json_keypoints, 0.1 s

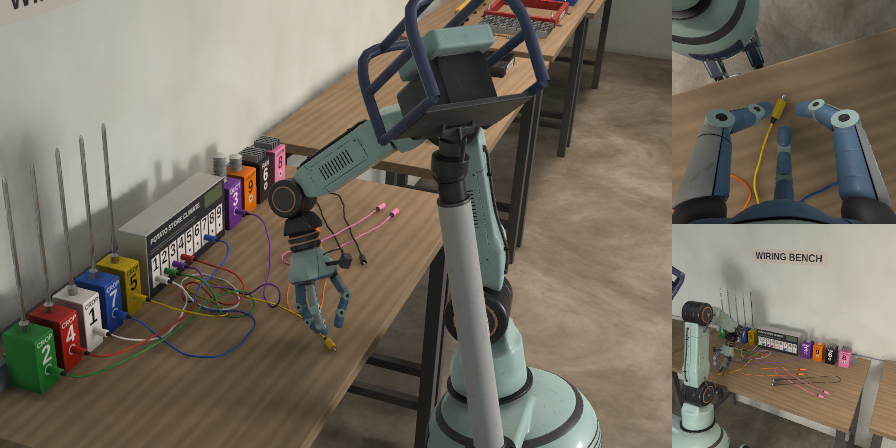R 240 102 50, -39 25 -88, 70 70 -12, 30, tips 0 -23 147, 20 12 146, -20 12 147. Base. Camera -301 1491 1005, 32 -84 -45, -93 -37 3
{"arm": {"points": [287.4, 72.7, 156.1, 222.4, 84.7, 52.8, 257.6, 120.0, 47.0], "thumb": [0.0, -23.0, 146.6], "index": [19.8, 11.7, 146.3], "middle": [-20.0, 11.8, 147.1]}, "base": [0.0, 0.0, 0.000]}

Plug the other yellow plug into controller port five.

{"arm": {"points": [288.2, 73.4, 152.6, 223.0, 84.7, 49.4, 258.0, 120.4, 43.4], "index": [19.9, 11.7, 146.3], "middle": [-19.9, 11.6, 147.1]}, "base": [0.2, -0.1, 0.000]}
